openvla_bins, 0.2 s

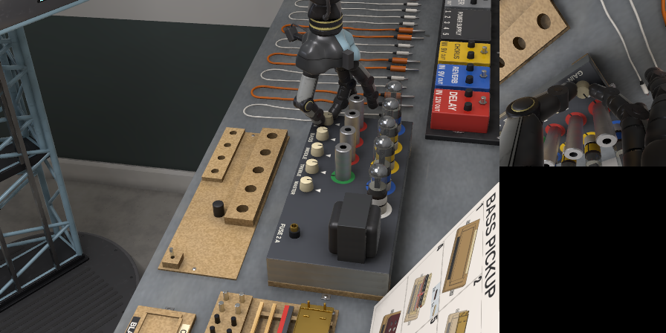R 147 -104 1462, 6 80 59, 78 -41 47, 14, tips 0 -19 174, 30 96 176, 0 17 177, -30 95 176. Camera 867, -7 -80 -59

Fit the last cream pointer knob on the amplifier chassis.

128 128 128 128 128 128 17 128 112 135 128 129 128 128 152 140 128 128 128
